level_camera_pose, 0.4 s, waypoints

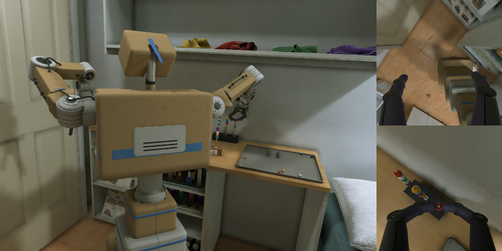R 332 377 1651, -15 82 55, 97 0 25, 9, tips 0 -14 129, 0 12 130. L -494 385 1252, 0 100 0, 91 0 41, 126, tips 0 75 146, 0 -74 147. Base. Camera 521, 1 25 97, 100 -5 0
R583594663485582555597500525009t500500500i500500500 L377596563500600500591500541126t500500500i500500500 B500500500

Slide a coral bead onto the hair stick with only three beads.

R583596663485582555597500525000t500504499i500492496
